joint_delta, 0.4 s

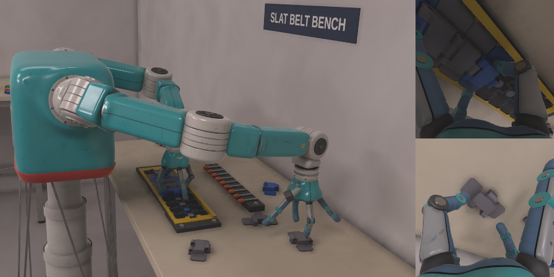R joints 62 65 -66 69 89 -80 -63, 531 -466 49, 0 0 -100, 21 98 0, 62, tips 0 -38 123, 94 0 111, 0 37 123, -94 0 111. L joints 87 1 -85 84 -98 79 100, 313 -111 28, 0 0 -100, 100 0 0, 38, tips 0 25 122, 98 0 106, 0 -26 123, -98 0 107. Torso joints 468. Base. Camera -88 -1376 586, 35 89 -29, 93 -36 3

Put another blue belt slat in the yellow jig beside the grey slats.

R500500500500500500500501t500501500i503500497m500500500r497500497 L502500502500500501500508t500505500i500500500m500496500r500500500 B500500500
